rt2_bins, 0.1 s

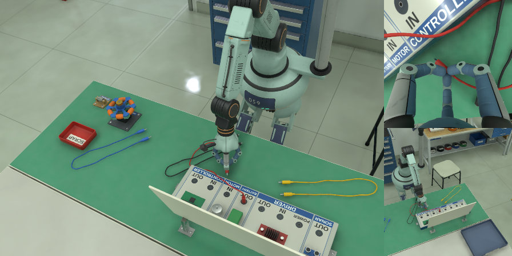R 468 44 31, 24 11 -97, -88 -41 -26, 5, tips 0 -13 130, 9 2 133, -9 3 133. Base. Camera 1199 421 1191, -54 -38 -75, -48 87 -9

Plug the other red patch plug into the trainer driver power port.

0 128 128 128 128 128 128 255 128 129 127 128 128 128 128 128 128 128 128 128
